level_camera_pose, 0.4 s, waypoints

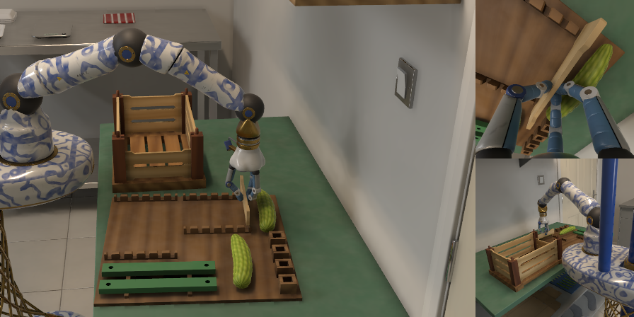R 44 889 1623, 0 100 0, 100 0 8, 3, tips 0 -13 145, 5 6 143, -5 6 142. Base. Camera 956, 1 43 90, 100 -2 0
R511722656500600500600500508003t500500500i500500500m500500500 B500500500

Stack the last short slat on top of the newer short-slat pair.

R495707666500600500588500547014t500522486i479486483m521486483
